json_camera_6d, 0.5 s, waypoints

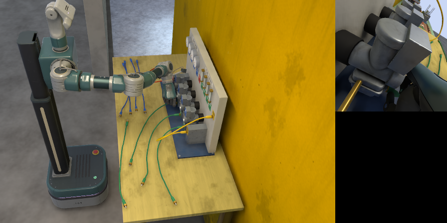R 35 -40 1895, 12 72 69, 10 68 -73, 0, tips 18 36 105, 18 57 107, 6 45 62, -10 43 56, -22 42 51. Base. Camera 1295, 5 -73 -68
{"arm": {"position": [0.035, -0.040, 1.895], "rotation": [0.988, -0.154, -0.009, 0.099, 0.679, -0.727], "gripper": 0.000, "thumb": [0.018, 0.036, 0.105], "index": [0.018, 0.057, 0.107], "middle": [0.006, 0.045, 0.062], "ring": [-0.010, 0.043, 0.056], "little": [-0.022, 0.042, 0.051]}, "base": [0.000, 0.000, 0.000]}

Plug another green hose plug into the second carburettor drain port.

{"arm": {"position": [0.034, -0.038, 1.893], "rotation": [0.985, -0.173, -0.002, 0.118, 0.679, -0.725], "gripper": 0.000, "thumb": [0.023, 0.055, 0.093], "index": [0.023, 0.039, 0.095], "middle": [0.006, 0.045, 0.062], "ring": [-0.010, 0.042, 0.056], "little": [-0.021, 0.041, 0.051]}, "base": [0.000, 0.000, 0.001]}
